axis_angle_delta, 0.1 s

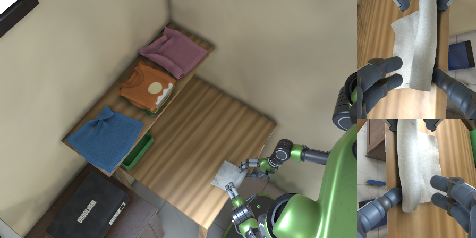R 297 -75 834, 65 53 -54, 64 0 77, 33, tips 0 -26 145, 12 25 147, -12 25 146. L 299 28 834, 66 -53 -54, -64 0 -77, 31, tips 0 25 146, 12 -25 147, -12 -23 147. Base. Camera 187 497 2493, 29 -34 -90, -81 -58 -4

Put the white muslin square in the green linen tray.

right position: -0.2 0.0 -0.3; gripper: 2.5; thumb: 0.0 0.5 0.0; index: 0.0 -0.5 0.0; middle: 0.0 -0.5 0.0
left position: -0.3 0.0 -0.3; gripper: 2.2; thumb: 0.0 -0.6 0.0; index: 0.0 0.5 0.0; middle: 0.0 0.6 0.0
base: 0.0 0.0 0.0
